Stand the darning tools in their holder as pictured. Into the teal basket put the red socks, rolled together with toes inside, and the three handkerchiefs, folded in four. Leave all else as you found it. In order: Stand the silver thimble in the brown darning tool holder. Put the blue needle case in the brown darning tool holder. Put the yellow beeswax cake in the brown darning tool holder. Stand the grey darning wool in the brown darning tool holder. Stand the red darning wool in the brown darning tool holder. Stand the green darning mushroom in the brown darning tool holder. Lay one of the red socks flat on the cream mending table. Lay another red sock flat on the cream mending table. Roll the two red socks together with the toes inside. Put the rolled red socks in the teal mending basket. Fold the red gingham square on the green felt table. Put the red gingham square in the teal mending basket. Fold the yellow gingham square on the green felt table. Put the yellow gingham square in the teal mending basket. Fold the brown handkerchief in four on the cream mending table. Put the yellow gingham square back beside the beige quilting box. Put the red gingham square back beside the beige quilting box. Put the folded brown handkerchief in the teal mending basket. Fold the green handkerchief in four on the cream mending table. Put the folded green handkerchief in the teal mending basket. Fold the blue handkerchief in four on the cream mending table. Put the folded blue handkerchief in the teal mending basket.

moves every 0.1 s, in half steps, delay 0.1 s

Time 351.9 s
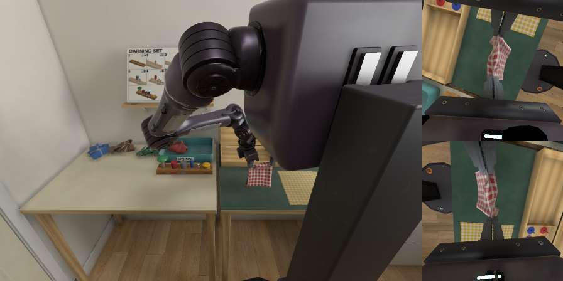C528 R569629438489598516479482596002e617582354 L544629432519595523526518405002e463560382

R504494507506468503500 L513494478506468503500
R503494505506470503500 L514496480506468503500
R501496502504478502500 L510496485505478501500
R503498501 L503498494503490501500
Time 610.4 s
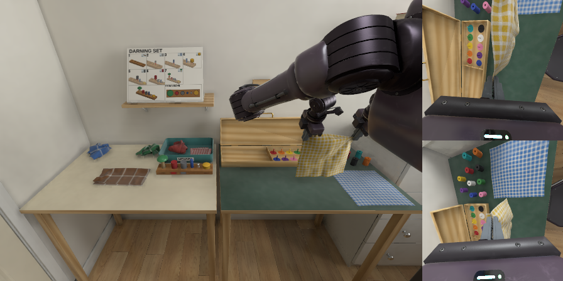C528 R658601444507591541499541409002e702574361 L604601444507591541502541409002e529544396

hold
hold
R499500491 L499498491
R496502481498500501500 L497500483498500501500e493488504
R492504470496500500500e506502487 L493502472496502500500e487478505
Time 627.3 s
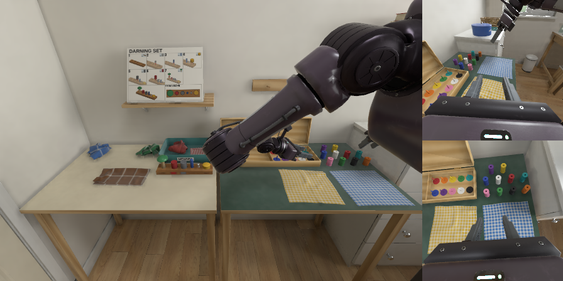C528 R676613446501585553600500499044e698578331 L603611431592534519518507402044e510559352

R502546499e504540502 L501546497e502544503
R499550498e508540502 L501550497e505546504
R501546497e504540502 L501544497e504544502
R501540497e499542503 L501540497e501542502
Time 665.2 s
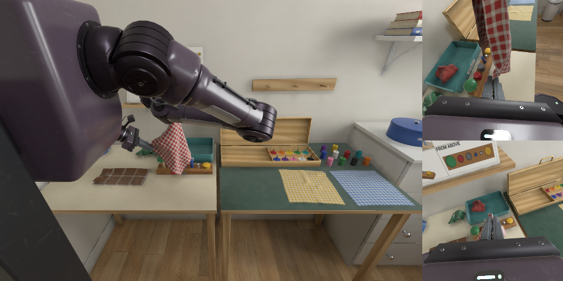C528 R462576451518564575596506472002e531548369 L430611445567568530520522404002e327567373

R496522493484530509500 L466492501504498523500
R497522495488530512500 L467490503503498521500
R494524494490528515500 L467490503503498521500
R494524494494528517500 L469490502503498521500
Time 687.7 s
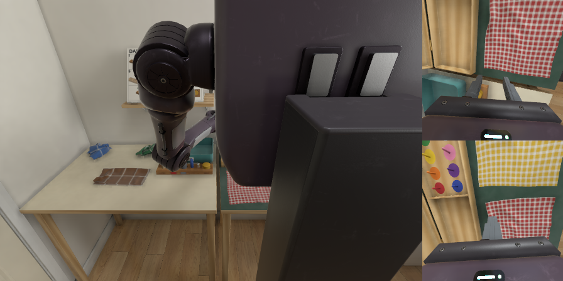C528 R574638461504598517499517402000e591577363 L522635456507597524502524403046e472573373

R505498465500486496507 L495500491499518503500
R506498464501484495508 L495502491499522503500
R504500460501482495500 L495504491498524504500
R502500457501480495500 L495504491498526504500
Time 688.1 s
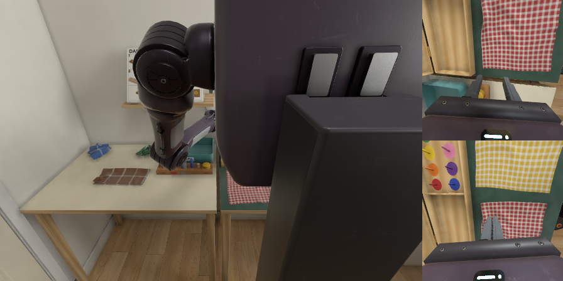C528 R575638454505598519510518402009e595579357 L521635455508597523488523403046e470572374

R500498453501480495496 L494504490498528504500
R499498452500480493507 L493504488498528504500
R494500450502478492500 L495504487498530504500
R489500451502476492504 L496506486496532505500
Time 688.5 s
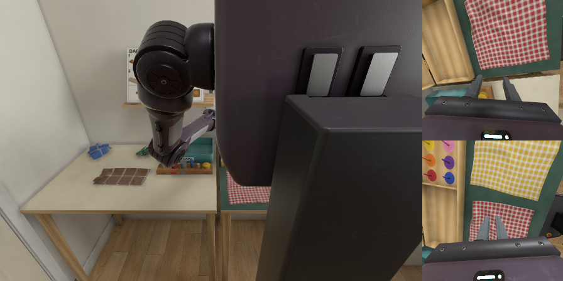C528 R575638445506598520525518405013e600581348 L520637453509598519468521408046e468570376

R484500449500476493500 L498506485496532505500
R479500449500474493503 L499506487498532504500
R474502448502474492500 L503506485498534504500
R467502452502474492504 L505506485498536504504
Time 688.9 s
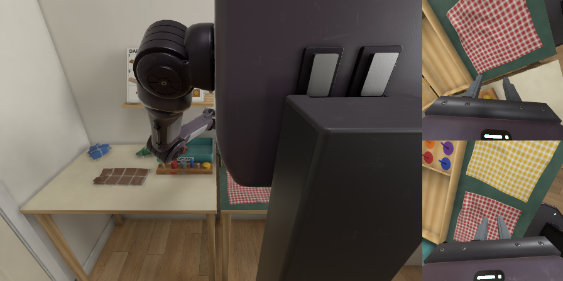C528 R572638434508597523544517412020e608581341 L519638451510598514446517418046e467569378

R462504455502474492500 L506506487496536505500
R459504462502474492504 L506506487497536506500
R455502466500474493500 L511504487499536505500
R451502468500472493504 L511504487498536504504
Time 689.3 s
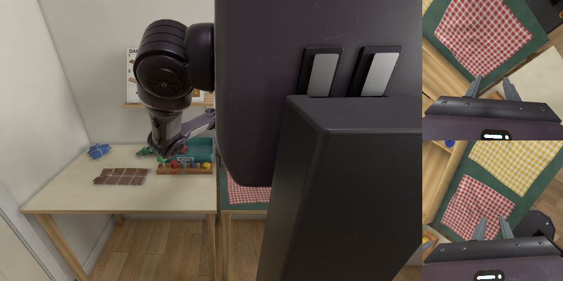C528 R564639424510596527562515423028e616579341 L521640448509599509425513436046e467567382

R448504470502472492500 L510504489496536505497
R446504476502474492503 L510504489496534505500
R447502480500474493500 L510502489498534504500
R445502481501474495504 L510504489498534504500
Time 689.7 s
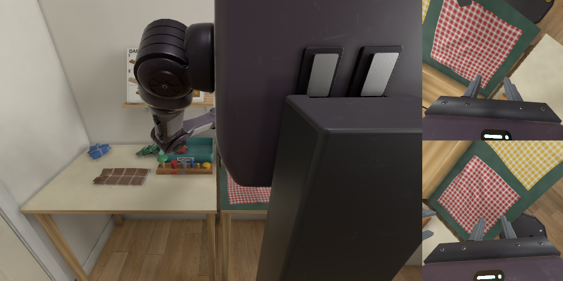C528 R552640418510595530577512437035e618578347 L523641446508600504410509458047e469564385

R448504482503476494500 L510502489499532505500
R450502486502476492503 L510502489499532505500
R450502490500476493500 L511502491498530504500
R453502491501478495500 L509502492496530505500
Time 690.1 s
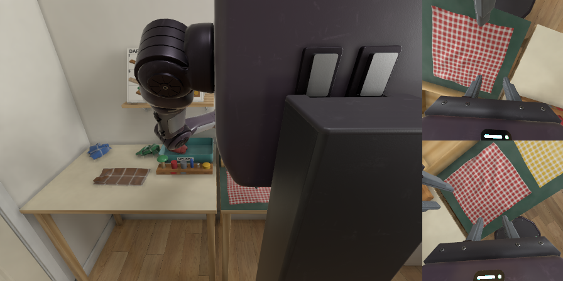C528 R541641415510594533588507453042e614578355 L525642444505600501402505482047e471563388

R455502491501480495500 L509500492498528504500
R456502493501480495505 L510500494498526504500
R459502494501482495500 L508502493498524504500
R464502494500484496500 L508500493499522503504
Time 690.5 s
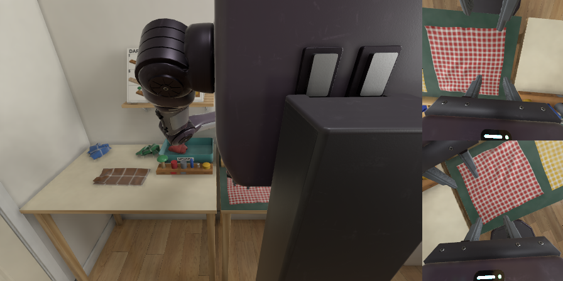C528 R531642414509593535595503468047e608577360 L527643443502600498400502504047e475561391

R469500495501486497500 L508500493499520503500
R474500495501488497500 L506500494499516503500
R485500497501492497500 L502498496498508501500
R496500498500496500504 L501498497500502500497
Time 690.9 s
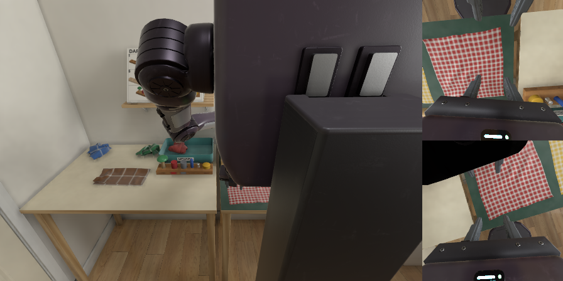C528 R523642413508593537598500479047e603577363 L528644442499600497402500519051e477559393

L502498499
L501498497500500500500
L501498497500500500507
R500498500500502500497
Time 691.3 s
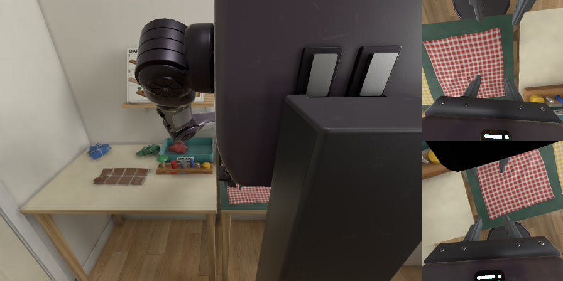C528 R523643413507593537598500481051e603577363 L529643442499600497402500520051e477559393

hold
hold
hold
hold
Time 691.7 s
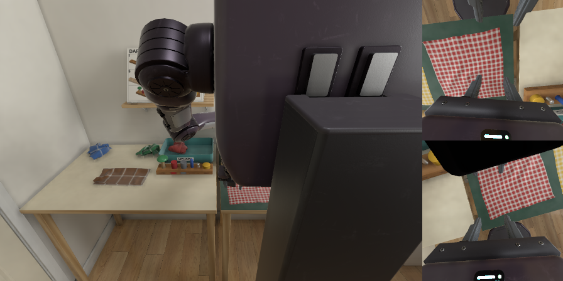C528 R523643413507593536598500480051e602577363 L529644442499600497402500520048e477559393

hold
hold
B500502500
B501507501
B503515501
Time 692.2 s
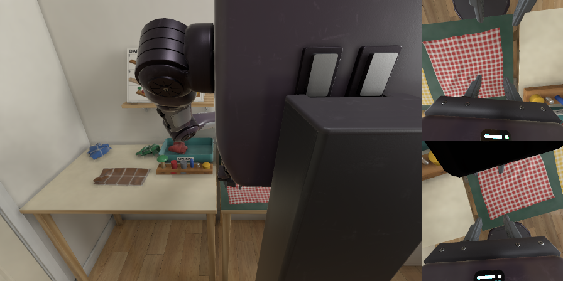C528 R522642413507593537598500480048e602577363 L528643442499600497402500520048e477559393

B504523501
B505531502
B506537503
B507543503
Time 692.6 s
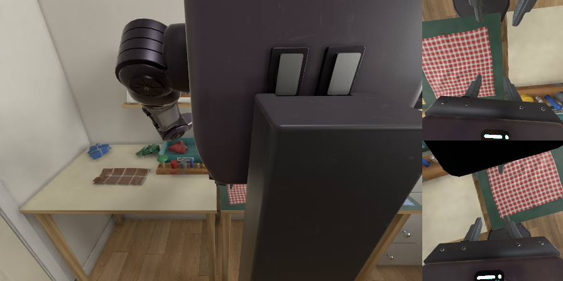C528 R511643416507593537598500480048e592577365 L517643444499600497402499519048e467559395

L499498498 B507548504
B508553504
B509557504
B509559504
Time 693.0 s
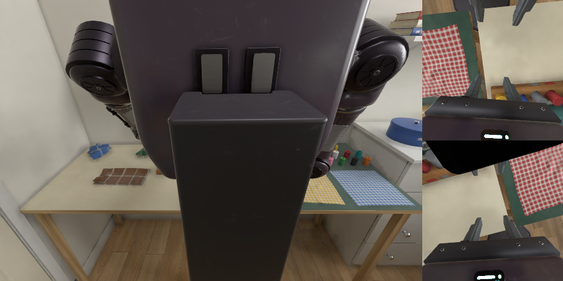C528 R488642419507593537598500481048e571577369 L494643448499600497402500518048e446559397

B509561505
B510562505
B510562504
B509560504
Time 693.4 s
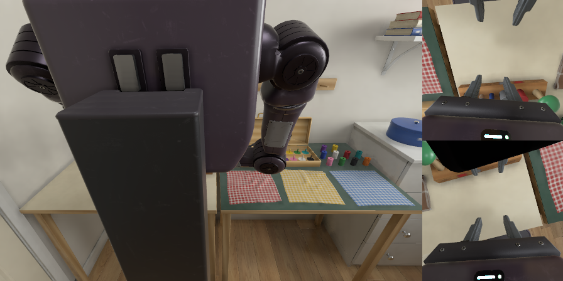C528 R459643423506593537599500483048e544577374 L464643452499600497401500517048e418559401

B509558504
B509555504
B508550504
B507545503
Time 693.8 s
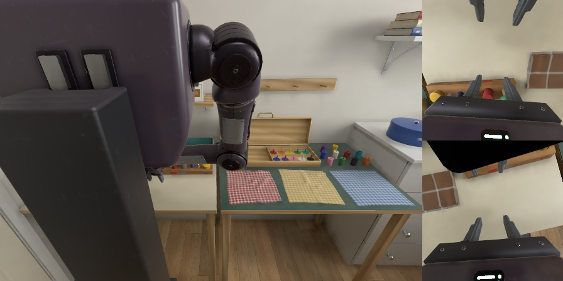C528 R433643426506593537599500484048e518577379 L438643455499600497401500515048e391559404

R505498497 B506540503
B505534502
B504526502
B503518501
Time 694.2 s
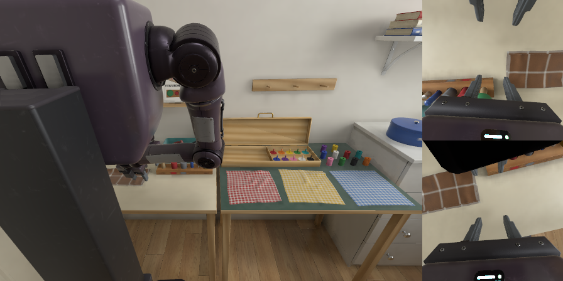C528 R416643428506593537599500485048e500577381 L420644457500600497401500515048e373559406

B502511501
B502505501
B507508504
B517519509
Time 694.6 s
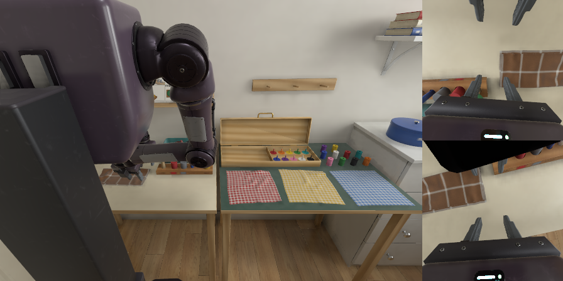C528 R411642429505593537599500485048e494577382 L415643458499600497401500514048e367559406

B526531513
B533539517
B536543519
B535542518
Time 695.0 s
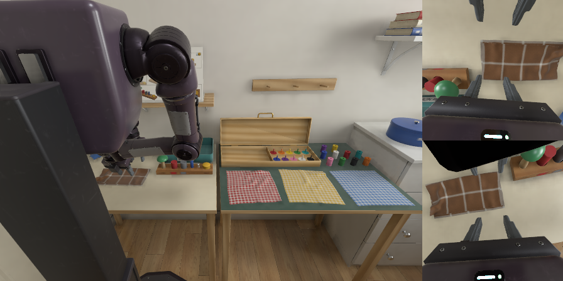C528 R393643440504593537599500490048e479577394 L396644469499600497400500510048e352559414

B530536516
B522526512
B513515507
hold
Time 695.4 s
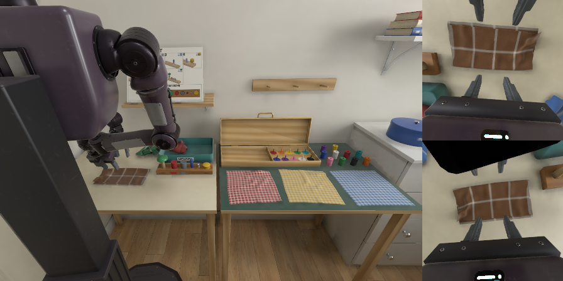C528 R373643449503593537600500494048e461577409 L374644479500600496400500505048e332559422

hold
hold
hold
hold
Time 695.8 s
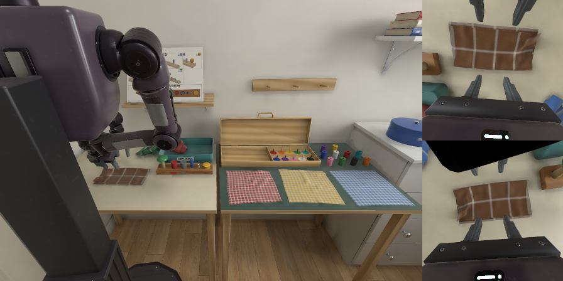C528 R374642448502593537600500494048e460577410 L376643478499600497400500506048e331559422

hold
hold
hold
hold
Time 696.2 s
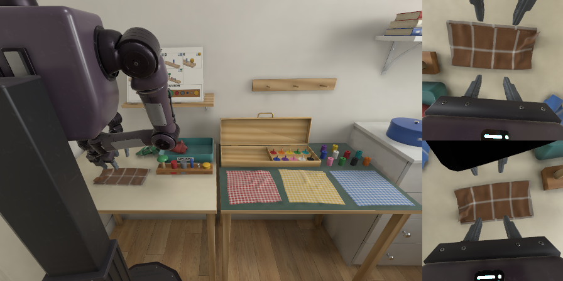C528 R373643449502593537600500494048e459577410 L374644479500600497400500505048e331559423

hold
R502502499 L501502497
R500516500e497518499 L500516500e504514502
R499532498e497536499 L501532497e502532503
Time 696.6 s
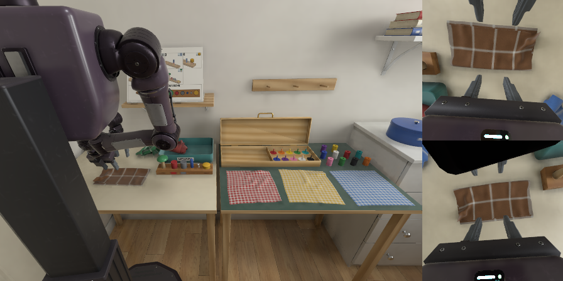C528 R373643449502593537600500494048e459577410 L375644479500600497400500505048e331559422

R501542497e499544498 L501540497e502542503
R501540497e499542498 L500538500e504540502
R502532499e499536498 L501532497e504534502
R501516497e499522498 L502516496e502520503
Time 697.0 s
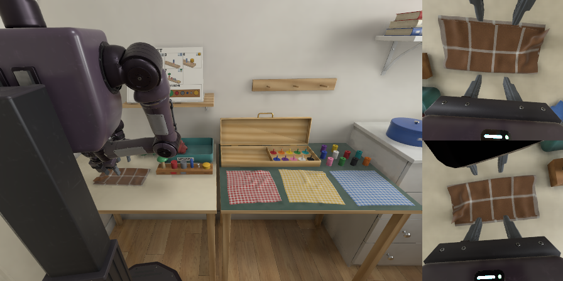C528 R373652449502593537600500494048e459586410 L375653479500600497400500505048e331568423

hold
hold
hold
R502500499
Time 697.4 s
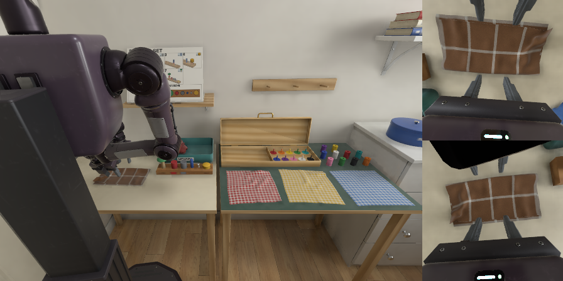C528 R373653449502593537600500494048e459588410 L375654479500600497400500505048e331570423

hold
R503510498 L501506497
R505522497 L504516495
R506528494 L506522494
R506530494 L507522496
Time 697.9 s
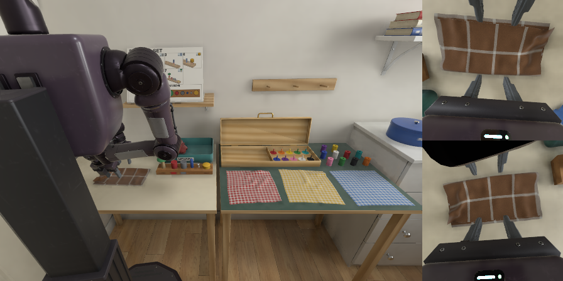C528 R374656449502593537600500494048e459588410 L375656478500600497400500505048e331571422

R506532494 L507522496
R506530494 L507520496
R505520497 L504514495
R503508498 L502506496500502500500
